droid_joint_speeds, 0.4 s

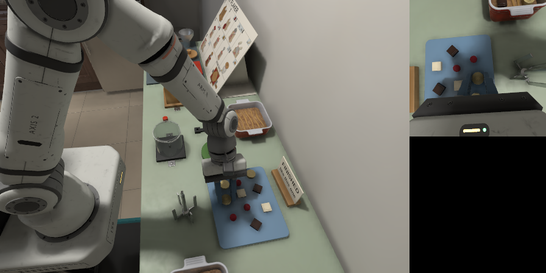R joints -14 28 123 -44 42 -45, 493 -1 39, 5 -47 -88, -99 -10 -1, 28. Torso joints 483. Camera 416 -259 626, 5 63 -77, 100 -8 -1

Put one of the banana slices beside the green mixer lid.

[-0.24, -0.20, -0.03, -0.01, 0.06, -0.36, 0.75, 0.000]
